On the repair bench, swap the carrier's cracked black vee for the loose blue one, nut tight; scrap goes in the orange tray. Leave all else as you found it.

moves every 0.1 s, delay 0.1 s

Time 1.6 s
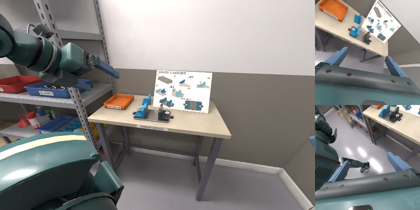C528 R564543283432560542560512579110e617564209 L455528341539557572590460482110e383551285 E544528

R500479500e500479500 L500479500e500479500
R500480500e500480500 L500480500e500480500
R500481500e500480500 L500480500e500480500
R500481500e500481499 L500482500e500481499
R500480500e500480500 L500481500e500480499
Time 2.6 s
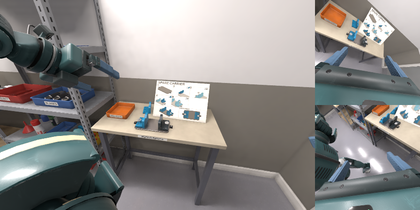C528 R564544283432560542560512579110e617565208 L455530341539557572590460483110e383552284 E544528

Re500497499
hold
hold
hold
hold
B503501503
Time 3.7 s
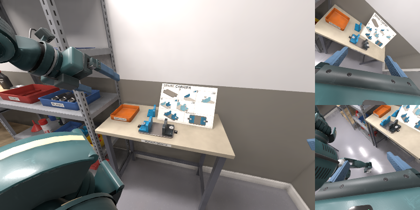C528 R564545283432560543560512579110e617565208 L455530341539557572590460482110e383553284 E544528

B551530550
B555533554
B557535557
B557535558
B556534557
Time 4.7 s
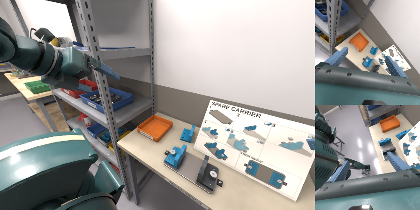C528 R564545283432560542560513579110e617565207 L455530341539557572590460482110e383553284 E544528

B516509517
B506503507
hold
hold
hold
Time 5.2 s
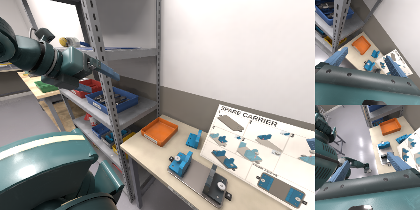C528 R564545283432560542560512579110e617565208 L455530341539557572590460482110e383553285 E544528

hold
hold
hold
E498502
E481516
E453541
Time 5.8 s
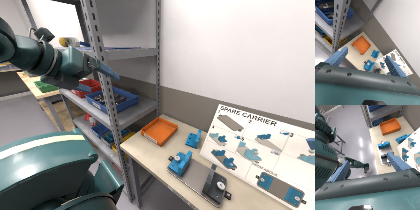C529 R563544284431560541559512580110e617565210 L453530340538557573590460484110e382552282 E543529

E424567
E409580
E415574
E442551
hold
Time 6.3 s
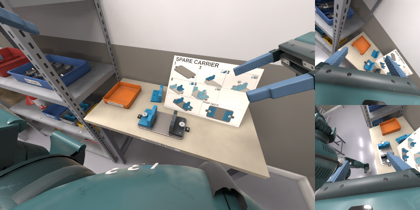C549 R537538308421560511523512597110e615558261 L413523317507557582589460521110e371545236 E520549

hold
hold
hold
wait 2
R499506503499501498460 L503501506500501501460
R498513506499502495460 L508502513500501501460
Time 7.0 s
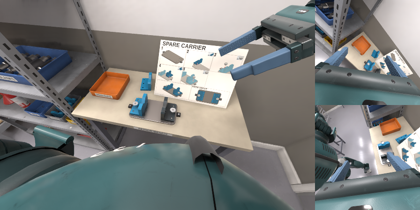C551 R534537310420560508519512597110e614557266 L410522314503557582589460524110e371544232 E518551

R495523511498503491460 L515504524500502502460
R493532515496504488500 L521506533501504504460
R492539519495506486500 L525509540501505504460
R492542520495507484500 L528512543501505504462
R493543520496507483460 L529514542501505505500
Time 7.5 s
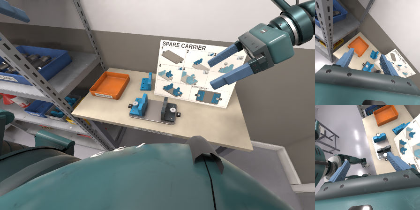C551 R530553317435575509529514595101e610556271 L420525330505557582592465518068e367535249 E518551

R493543520496506483460 L529517541501505505500
R493543520495506483460 L529520539501505505500
R492542519495506483460 L529522537502506505500
R492542519495506484500 L529526534502506506500
R492541519496507484500 L529530532501506506500
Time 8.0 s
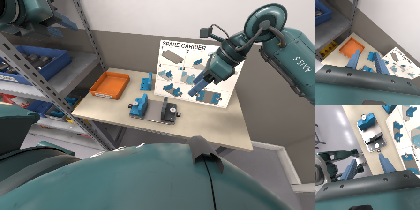C551 R526576327462592507543511590056e599555281 L435536350508556582596474508043e370534275 E518551

R492541519496507483500 L530534529501506506500
R492541519496506483500 L529537526501506505500
R493538517496505485500 L527540521501506505500
R494534515496505486500 L526543517501506506500
R496525511497504490500 L525545514502506506500e512516520
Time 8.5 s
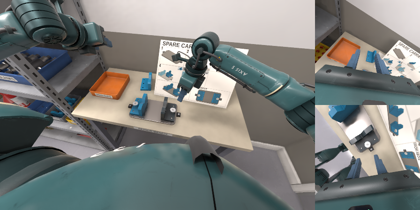C551 R522598337491600502555503584039e583556290 L451555364511556582599484497043e377543293 E518551

R497515507499503494500 L524547511501506505500e513515518
R499507503500501497500 L522548506501506505500
L521549503501506505500
L520550501501505505500
L519549499501505504500
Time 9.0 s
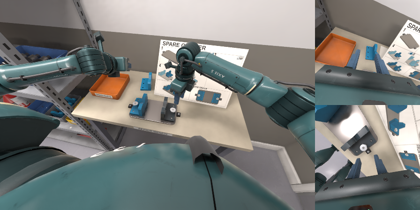C551 R521604340500600500557500582039e579556291 L463581369515556582599493487043e384553301 E518551

L517547496501505504500
L513542496500504504500
L510530497500503502500
L507519497500502501500
L503509498
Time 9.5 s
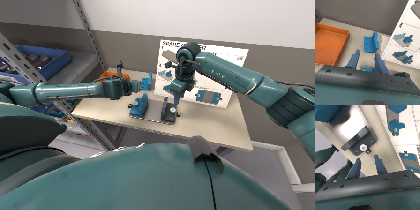C551 R521604340500600500557500582039e579556291 L470602367517556581598499480043e389562303 E518551

hold
hold
R497503500
R494506500
R491512499
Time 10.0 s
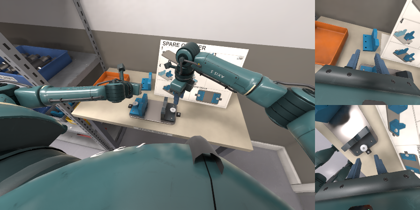C551 R520605340500600500557500582039e578556292 L471603367517556581598500479043e389562303 E518551

R490518499
R491525498
R494528499
R497528500
R499526500
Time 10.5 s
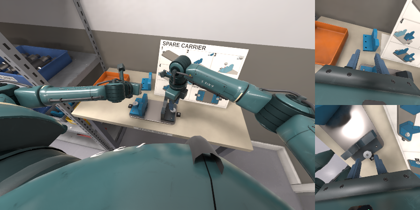C551 R516617339500600500557500582039e574562291 L471603367517556581598500479043e389562303 E518551

R500521500
R500517500
R500511500
R500506500
R500502500
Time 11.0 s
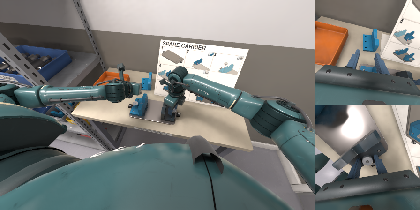C551 R516625339500600500557500582039e574566290 L471603367517556581598500480043e389562303 E518551

hold
R500500500500501500461
hold
R500500500500500500500
hold
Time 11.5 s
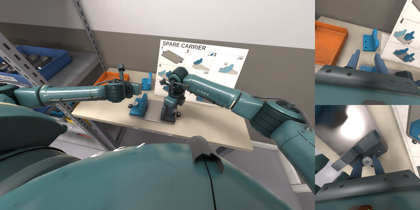C551 R516625339500600500558500581029e573566290 L471603367517556581598500480043e389562303 E518551

R500500500500496500500
R500499500500477500500
R500499500500456500500
R500498500500446500500
R500497500499444501500e500495502
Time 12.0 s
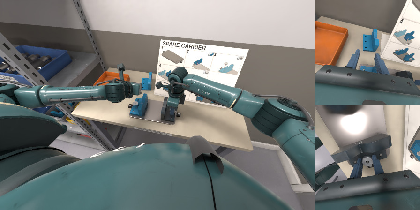C551 R516625339500600500509500600029e574563291 L471603367517556581598500480043e389562303 E518551

R500497500499444501500
R500496500499444501500
R500496500500443500500
R500496500500443500500
R499496500500444500500
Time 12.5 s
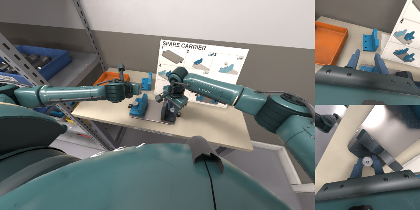C551 R516625339500600500418500558029e574560291 L471603367517556581598500479043e389562303 E518551

R499496501499444500500
R499496501499444500500
R499495501500443501500
R499495501500443501500
R499496501500447501500
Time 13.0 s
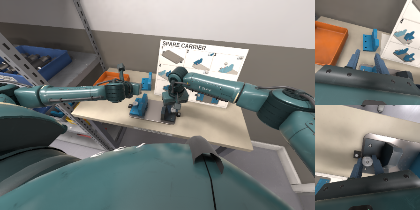C551 R516625339500600499409500459029e574557292 L471603367517556581598500479043e389562303 E518551

R499496501500467500500
R499496501501488500500
hold
hold
R499496501500500500510
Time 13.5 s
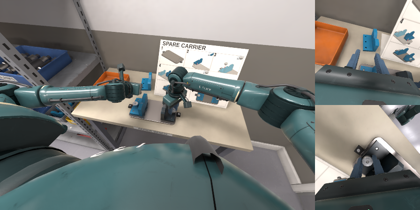C551 R516625339500600500425500434029e574556293 L471603367517556581598500479043e389562303 E518551

R499496501500500500507
hold
R500501499 L500501500
R500501499500504500500
R500501499500522500500
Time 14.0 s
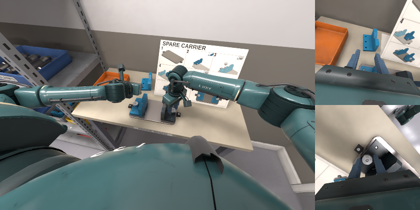C551 R516624339500600500423500436036e574556293 L471603367517556581598500479043e389562303 E518551

R500502500500541500500
R501502500501551500500e501509498
R500502500501553500500
R500502500500553499500
R500501500500553499500
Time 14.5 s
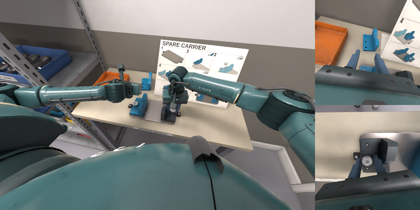C551 R516625339500600500402500517036e574559292 L471603367517556581598500479043e389562303 E518551

R500501500500553500500
R501501500500553500500
R501501500500553500500
R500501499501553499500
R500500500501553499500
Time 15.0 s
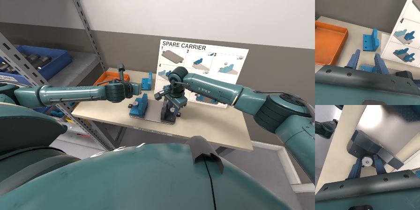C551 R516625339500600500459500591036e574562291 L471603367517556581598500479043e389562303 E518551

R499500500500553500500e499509497
R500500500500553500500
R500500500500553499500
R500500500501553499500
R500500499501553500500
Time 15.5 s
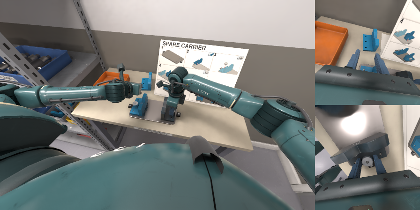C551 R516625339500600500553500585036e573566290 L471603367517556581598500480043e389562303 E518551

R501500500500553500500
R500500500500553500500
R500501500500553499500e496511496
R500500500500553499500
R500500500500553499500
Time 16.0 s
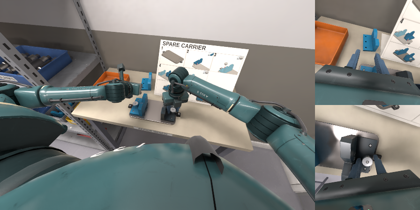C551 R516626339500600500600500504036e572571288 L471603367517556581598500480043e389562303 E518551

R500500500501553499500
R500501500500553499500
R500500500500553500500
R500500500500553500500
R500500499500553499500e494512495
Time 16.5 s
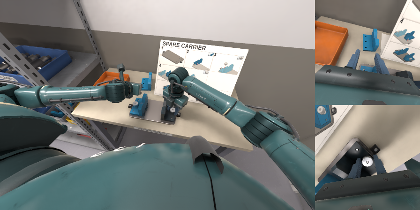C551 R516625339500600500559500419036e570575287 L471603367517556581598500479043e389562303 E518551

R500501499500553499500
R500500500501553499500
R500500500501553499500
R500500500500549499500
R500500500500531500500
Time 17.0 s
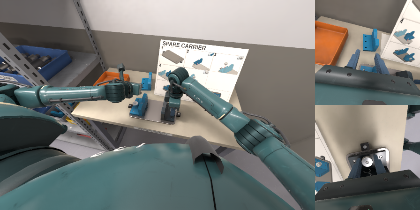C551 R516625339500600500467500405036e567581284 L471603367517556581598500479043e389562303 E518551

R500500500500512500500
R500500500
R500500500500500500464
hold
hold
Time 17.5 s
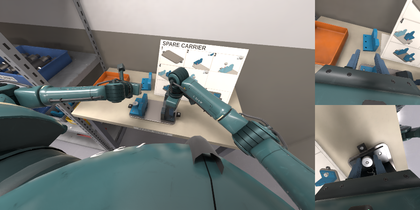C551 R516625339500600500457500410030e567581284 L471603367517556581598500479043e389562303 E518551

hold
R500500500500496500500
R500500500500478500500
R499499500499458500500
R499499500499449500500
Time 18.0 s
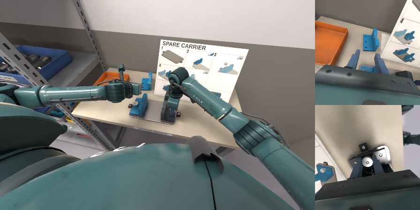C551 R516625339500600500487500401029e568579285 L471603367517556581598500480043e389562303 E518551

R499498500499447501500
R499498499499447501500
R499497499499447501500e504492503
R499497499499447501500
R499496499499447501500
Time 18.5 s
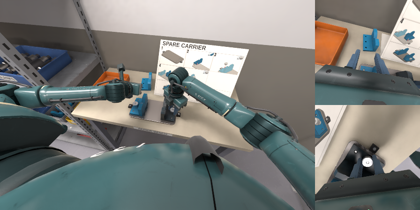C551 R516626339500600501575500434029e571574287 L471603367517556581598500480043e389562303 E518551

R499496499499447501500
R499495499499447500500
R500495499499447500500
R500495499499447501500
R500495499500447501500
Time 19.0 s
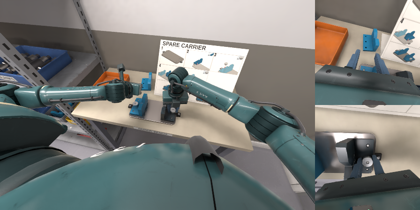C551 R516626339500600500597500525029e573569289 L471603367517556581598500480043e389562303 E518551

R500495499500447501500
R500495499500447500500
R500495499499447500500
R500495499499447500500
R500495500499447500500
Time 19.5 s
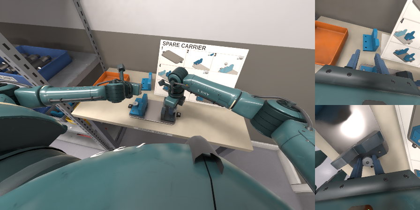C551 R516626339500600500534500594029e574564290 L471603367517556581598500479043e389562303 E518551

R500495500499446501500e500495502
R500495500499446501500
R500495500500447501500
R500495500500447500500
R500495500500447500500
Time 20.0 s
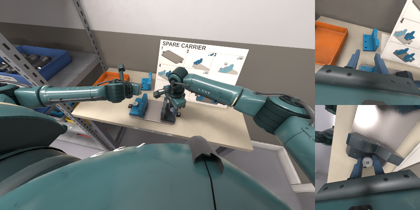C551 R516625339500600500440500580029e574561291 L471603367517556581598500479043e389562303 E518551

R500495500500447500500
R500495501500447500500
R500495501499447500500
R500495501499447500500
R499495501500447501500
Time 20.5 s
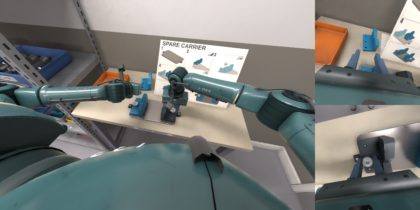C551 R516625339500600499400500496029e574558292 L471603367517556581598500480043e389562303 E518551

R499495501500447501500
R499495501500450501500
R499495501500469501500
R499495501501488500500
hold
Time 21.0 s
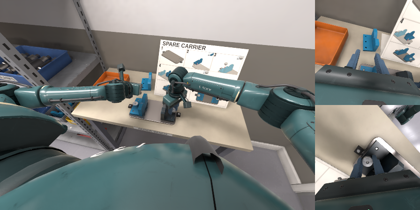C551 R517625339500600499425500434029e574556293 L471603367517556581598500480043e389562303 E518551

hold
R499495501500501500510
R499495501500501500507
hold
R500502499500500500500
